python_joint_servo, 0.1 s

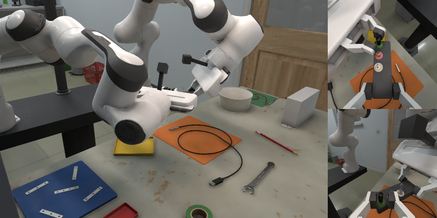R joints -136 -70 132 61 125 120 64, 665 86 196, -53 85 0, 85 53 0, 18. L joints 7 36 0 82 36 83 55, 695 164 184, -34 -54 -77, -85 52 1, 32. Camera 1263 -412 499, -71 56 -43, 62 79 2
right.servo_j([-2.382, -1.219, 2.304, 1.061, 2.185, 2.102, 1.117])
right.gripper.move(0.018)
left.servo_j([0.124, 0.621, 0.004, 1.433, 0.621, 1.452, 0.958])
left.gripper.move(0.032)

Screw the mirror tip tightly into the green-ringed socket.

right.servo_j([-2.417, -1.251, 2.316, 0.992, 2.190, 2.122, 1.132])
left.servo_j([0.120, 0.643, 0.010, 1.397, 0.614, 1.478, 0.945])
left.gripper.move(0.000)
